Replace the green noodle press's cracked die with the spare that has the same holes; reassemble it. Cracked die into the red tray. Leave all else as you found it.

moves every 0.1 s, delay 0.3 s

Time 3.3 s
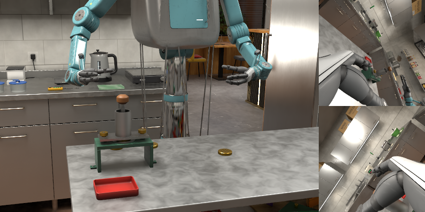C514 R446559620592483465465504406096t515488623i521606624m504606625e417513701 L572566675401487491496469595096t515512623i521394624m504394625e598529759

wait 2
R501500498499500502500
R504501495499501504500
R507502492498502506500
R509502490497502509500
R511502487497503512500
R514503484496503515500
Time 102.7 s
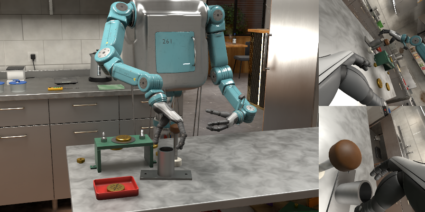C514 R507613572483594471586500448075t515501625i521592626m504591625e449551650 L554616672401487499503469595096t515512623i521394624m504394625e578582753

R499507498t500504500i500496500m500495500
Rt500504500i500496500m500495500
Rt500504500i500496500m500495500
Rt500504500i500495500m500495500
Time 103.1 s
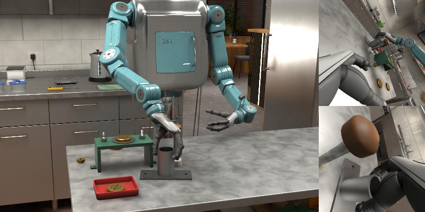C514 R505621570483594471585499448065t515506625i521587626m504585625e454552651 L554616672401487499503469595096t515512623i521394624m504394625e578582753

Rt500504500i500495500m500495500
Rt500504500i501500500m500499500
Rt500504500i500501500m500501500
Rt500505499i500496499m500497499
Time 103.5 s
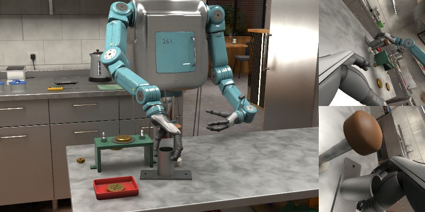C514 R505621570483594471585499448056t515510625i521583626m504580626e454552651 L554616672401487499503469595096t515512623i521394624m504394625e578582753

Rt501516498i499487499m500492498
Rt502527495i499479497m501487497
Rt502530493i499478496m501487497
Rt502531493i500477496m501487497
R499497500
R499484500500499500500m500487497
R496468499500498500500
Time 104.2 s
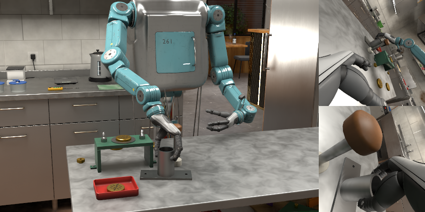C514 R505622569483594471585499448049t515514624i521580625m504578625e454552651 L554616672401487499503469595096t515512623i521394624m504394625e578582753

R488451495499496499500
R478442495499495499500t501533492i498479496
R467445496499494499500e457479495
R461451498500493499500e457479498
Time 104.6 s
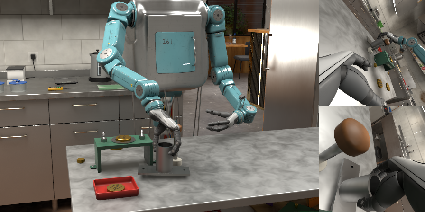C514 R503615569483594471586500449049t517513625i522579626m504576625e450551650 L554617672401487499503469595096t515512623i521394624m504394625e578582753

R457457505500493500500e456481504
R457460513499494500500e453483510
R459464523499494499500e450482516
R462469532500494499500e450481520
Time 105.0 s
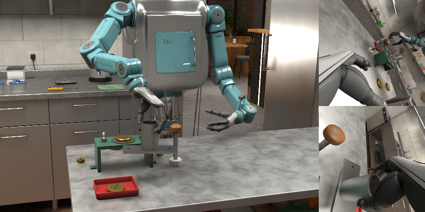C514 R489595568486594469590500457049t517514625i522579626m503576625e434544649 L554617672401487499503469595096t515512623i521394624m504394625e578581753

R468474540500494500500e451478525
R476482545500494500500e455477527
R485495540500495499500t500533492m501489497e467481523
R493506530501496499500e480489516
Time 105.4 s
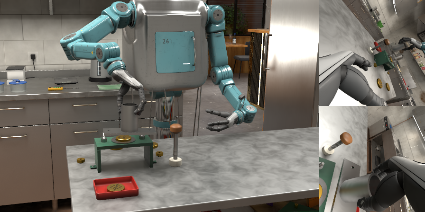C514 R474584577489594467594499465049t517514625i522579626m503576625e413537655 L554616672401487499503469595096t515512623i521394624m504394625e578581753

R498511515e492497508
R500510505e499501502
R500504500e501501500
hold
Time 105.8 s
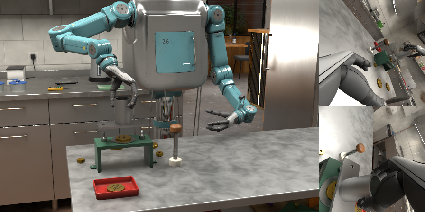C514 R467583594492594467596499472049t517514625i522579626m504576625e399530665 L554616672401487499503469595096t515512623i521394624m504394625e578581753

hold
hold
Rt499532492m501489497
hold
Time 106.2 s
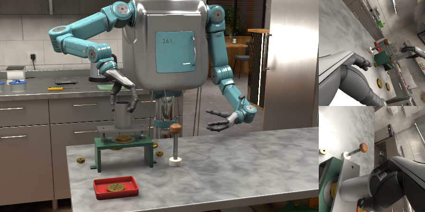C514 R466586594492594467596499472049t516514625i522579626m504576625e398531666 L554617672401487499503469595096t515512623i521394624m504394625e578581753

hold
R501495502
hold
hold
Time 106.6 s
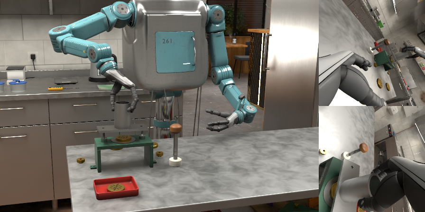C514 R466586594492594467596499472049t516514625i522579626m504576625e398531666 L554617672401487499503469595096t515512623i521394624m504394625e578581753

hold
R500497500
R500497500500501499500
R501497500501502499500
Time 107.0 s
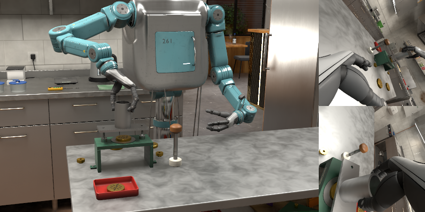C514 R467586594492594467596499472049t515514625i522579626m504576625e398531666 L554616672401487499503469595096t515512623i521394624m504394625e578581753

R500497500501502499500
hold
R500496501501501499500
R501496501501502499500
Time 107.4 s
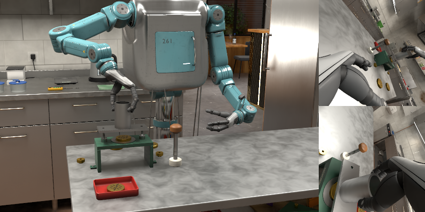C514 R467586594492594468596498471049t515514625i522579626m504576625e399531666 L554617672401487499503469595096t515512623i521394624m504394625e578581753

hold
R501497501
hold
hold
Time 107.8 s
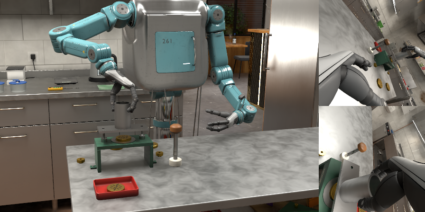C514 R467586593493595469595497468049t515514625i522579626m504576625e399531666 L554617672401487499503469595096t515512623i521394624m504394625e578581753

R500496501
hold
hold
R500498501501500500500
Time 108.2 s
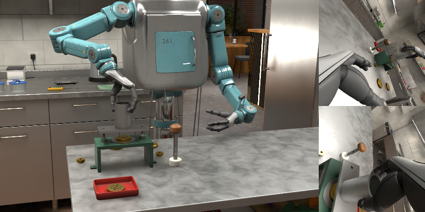C514 R467587593493595469595497468049t515514625i522579626m504576625e399531666 L554617672401487499503469595096t515512623i521394624m504394625e578581753

R501499501501501499500
R501500501
R501500501
R500501502
R500501502
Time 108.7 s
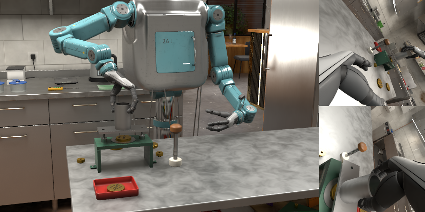C514 R467587593493595470595497468049t515513625i522579626m504576625e399532665 L554617672401487499503469595096t515512623i521394624m504394625e578581753

hold
hold
hold
R501502501t502533492
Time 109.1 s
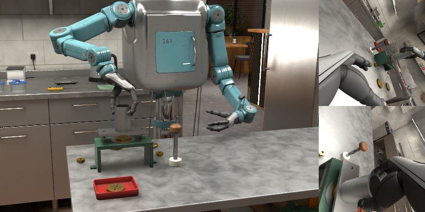C514 R467589593493595470595497468049t515513625i522579626m504576625e399532666 L554617672401487499503469595096t515512623i521394624m504394625e578581753

R501508501
R500510501
R500506501
hold
hold
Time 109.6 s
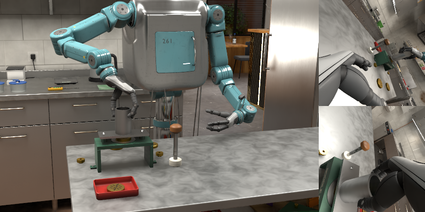C514 R467592593493595470595497468049t515513625i522579626m504576625e400533666 L554617672401487499503469595096t515512623i521394624m504394625e578581753

R500502501t501525495i498484497m501492498
Rt500509499i499495499m500497499
R500502501t500499500i500501500m500501500
Ri501501500m500501500
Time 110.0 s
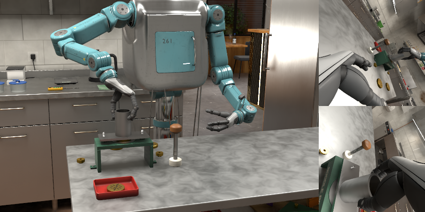C514 R467594593493595470595497468049t515513625i522579626m504576625e400534666 L554616672401487499503469595096t515512623i521394624m504394625e578581753

Rt501498500i500502500m500502500
Rt501498500i500502500m500502500
Rt500495500i500506500m500506500
Rt500493500i500509500m500509500
Rt500495500i500506500
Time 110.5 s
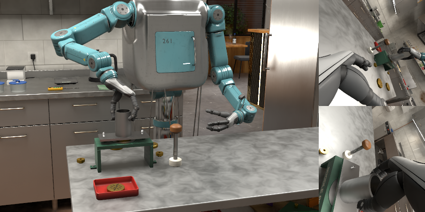C514 R467594593493595470595496468054t515511625i522581626m504579625e400535666 L554617672401487499503469595096t515512623i521394624m504394625e578581753

Rt500498500i499502500
hold
R499501500t500501500
Ri500499500
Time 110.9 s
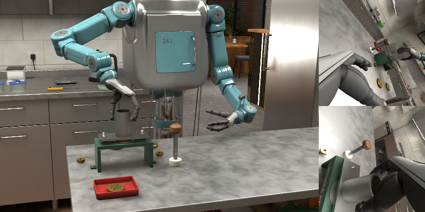C514 R467594594493595470595497468068t515505625i522589626m504587625e400535666 L554616672401487499503469595096t515512623i521394624m504394625e578581753

hold
hold
R501486504t500504500i500496500m500495500
R502473508
R502466508500501500500t500504500i500496500m500495500
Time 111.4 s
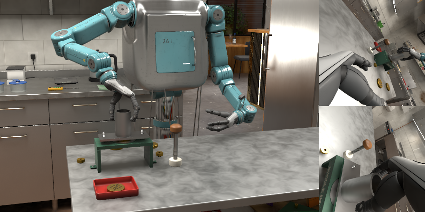C514 R467595594493595470595497468067t515506625i521588626m504588625e400535666 L554616672401487499503469595096t515512623i521394624m504394625e578581753

R500466505500503499500t500504500i500496500m500495500
R493471490499506497500t500504500i500496500
R486479474499508495500t500504500i500496500
R478492462500510494500i500498500
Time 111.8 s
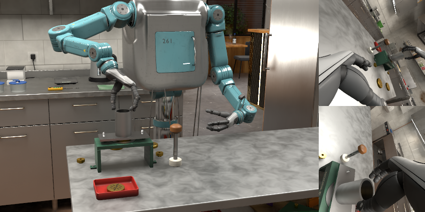C514 R467584596493595470594497467059t515509625i521584626m504583625e398530667 L554616673401487499503469595096t515512623i521394624m504394625e578581753

R472502459500511494500t500512499i500492499m500495499
R466512463500512494500t500502500i500498500m500498500
R463520471501512494500t500499500i500501500m500501500
R461527484503511494500
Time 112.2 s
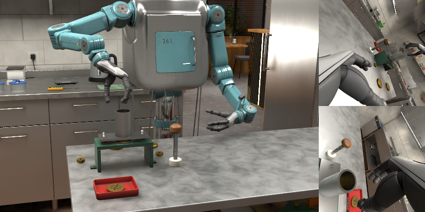C514 R460577585496595470589490455051t515513625i521580626m504580625e397528666 L554616672401487499503469595096t515512623i521394624m504394625e578581753

R461532497505511495500i500502500m500502500
R464535510507511495500
R468536519508511495500
R474537526507507497500e488497514
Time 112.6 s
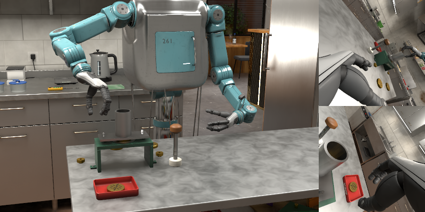C514 R447584575500596473580484442049t515515625i521579625m504579625e400532665 L554616672401487499503469595096t515512623i521394624m504394625e578581753

R478537529505503500500e489498514
R482538531506501501500e492502513
R486540530507500502500
R489542526508500502500
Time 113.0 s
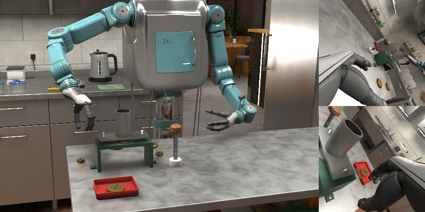C514 R432602584503599484570487430050t515514625i521579625m504580625e396533670 L554616672401487499503469595096t515512623i521394624m504394625e578581753

R492542521508501501500
R496535513507501501500
R499524505505500501500
R500512501
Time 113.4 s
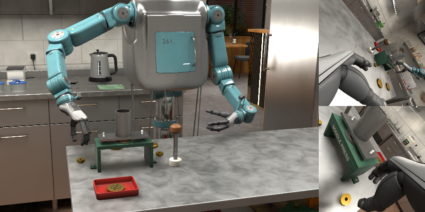C514 R427619596501600494570495428050t515514625i521579625m504580625e394536675 L554616672401487499503469595096t515512623i521394624m504394625e578582753

hold
hold
R501500500
R501501500t500503500i500497500m500497500
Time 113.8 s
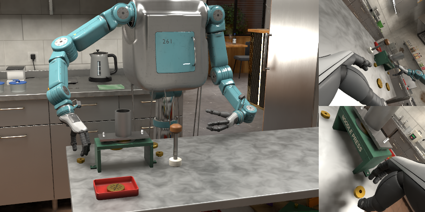C514 R426628599500600500569500428050t515514625i521579625m504580625e398543674 L554616672401487499503469595096t515512623i521394624m504394625e578582753

R501508500t500506500i500495500m500495500
R500515500i500495500
R500517500t500505500i500495500m500495500
R500515500t500504500i500495500m500495500
R500512500t500504500i500495500m500495500
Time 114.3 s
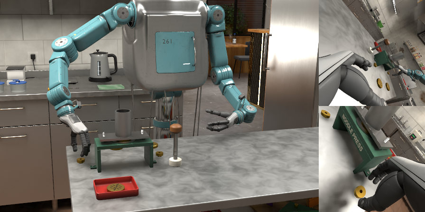C514 R426629599500600500569500428046t515516625i521577625m504578625e399544674 L554616672401487499503469595096t515512623i521394624m504394625e578582753

R500509500t500504500i500495500m500495500
Rt500505500i500495500m500495500
Rt500505500i500495500m500495500
Rt500505500i500494500m500495500
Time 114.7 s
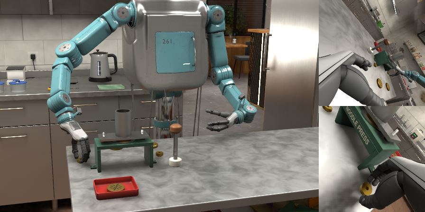C514 R426635599500600500569500428036t515521625i521572626m504572625e403549674 L554616672401487499503469595096t515512623i521394624m504394625e578582753

Rt500505500i500494500m500495500
Rt499500500i500499500m500495500
Rm500495500
R500501500m500495500
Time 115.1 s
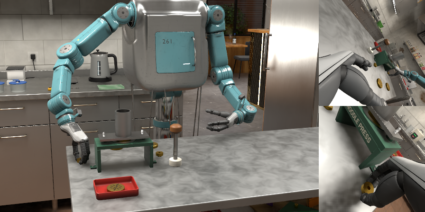C514 R426636599500600500569500428025t516526625i521566626m504566625e404550674 L554616672401487499503469595096t515512623i521394624m504394625e578582753

Rt501508498i500494498m500500499
Rt501515497i500490498m500499499
Rt501516496m500499498
Rt501514497m500497499
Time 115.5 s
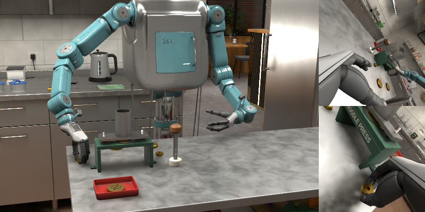C514 R426636599500600500569500428023t515525625i521565626m504561626e404550674 L554616672401487499503469595096t515512623i521394624m504394625e578582753

Ri499490497
R500498500
R500488499
R500476497498499501500
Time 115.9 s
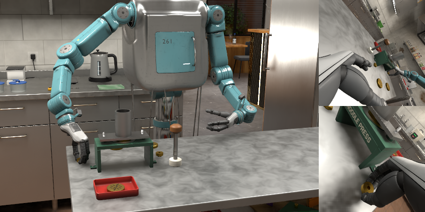C514 R426637599500600500569500428020t514528625i522565626m504562625e404550674 L554616672401487499503469595096t515512623i521394624m504394625e578582753

R501468489493496502500
R503465480489493502500t502514497i499489497
R507463473489491502500t503515496m501496498e498488492
R512462471491491502500t503517495i499487496e502489487
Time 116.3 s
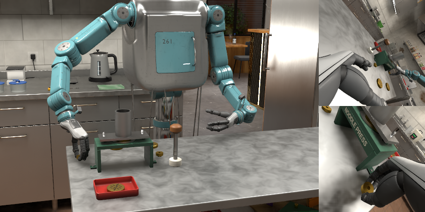C514 R426632598499600499570500428020t514527625i522564626m504561625e401546674 L554616672401487499503469595096t515512623i521394624m504394625e578582753

R518462475495491502500t503518495e504489485
R523462482499491501500e505489484
R528463491504490500500t502517495
R532467501507491500500
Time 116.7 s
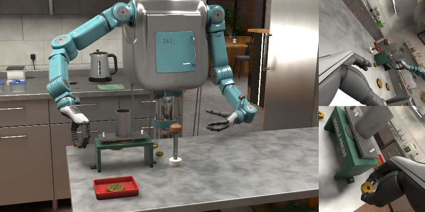C514 R429616587497599484578492437020t515528625i521564626m504561625e399541672 L554616672401487499503469595096t515512623i521394624m504394625e578581753

R534476511510492500500
R530487517511492499500
R521501514509494499500
R510511507505497499500
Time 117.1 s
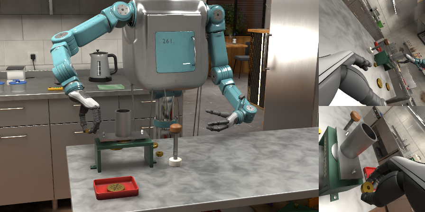C514 R438603583498599486585494447020t515528625i521564626m504561625e401536666 L554616672401487499503469595096t515512623i521394624m504394625e578581753

R503510502502499499500
hold
hold
hold
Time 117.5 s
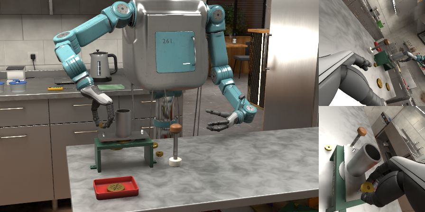C514 R449600589499600499589500455020t515528625i521564626m504561625e404537663 L554616672401487499503469595096t515512623i521394624m504394625e578581753

R500501499
R501502499
R501504500
R500506500
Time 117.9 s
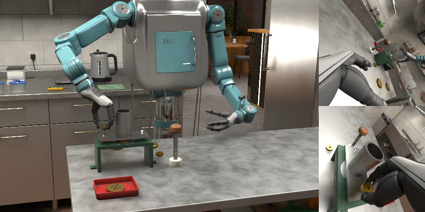C514 R449601589500600500590500456020t515528625i521564626m504561625e405537663 L554616672401487499503469595096t515512623i521394624m504394625e578581753

R500507500
R500508500
R500508500
R500507500500502500500
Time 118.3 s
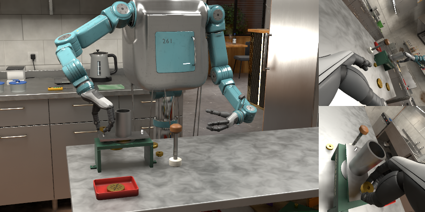C514 R450603589500600500590500456020t515528625i521564626m504561625e405538663 L554616672401487499503469595096t515512623i521394624m504394625e578581753

R499505500500515501500
R499502500500528501500
R499501501500535500500
R500501501500536500500e489500512
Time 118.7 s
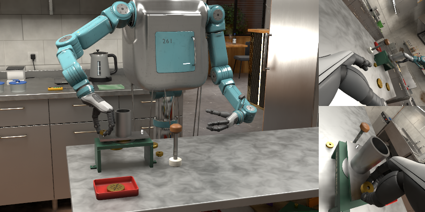C514 R450606589500600500588500452020t515528625i521564626m504561625e406540663 L554616672401487499503469595096t515512623i521394624m504394625e578581753

R501501501500537500500e497515514
R501501501500536499500e505527515
R500500500500525499500
Rt505517496i499486496m500496499
